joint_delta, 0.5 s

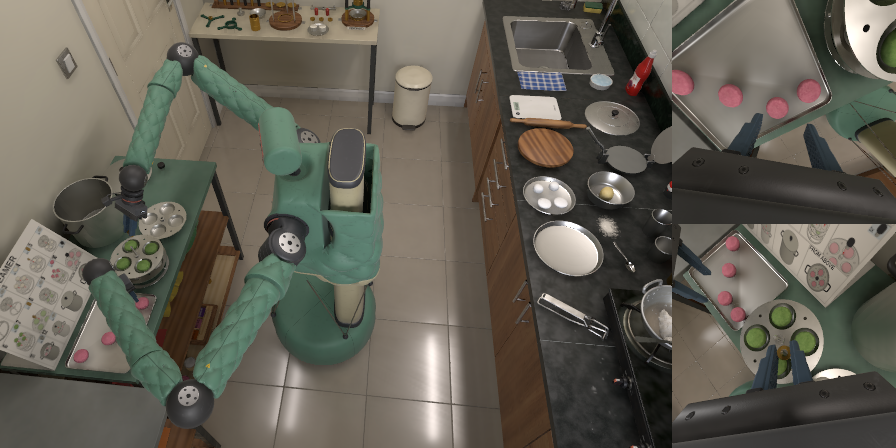R joints 125 20 -109 115 -79 46 34, 638 177 970, 25 43 -87, 87 -50 0, 18. L joints 120 76 -110 124 100 -93 4, 591 423 893, 0 0 -100, -69 -73 0, 58. Torso joints 454. Base. Camera -199 1069 2274, 7 -60 -80, -100 -9 -2

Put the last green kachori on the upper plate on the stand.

R488464495484476486529482 L454518484506451540474500 B500500500
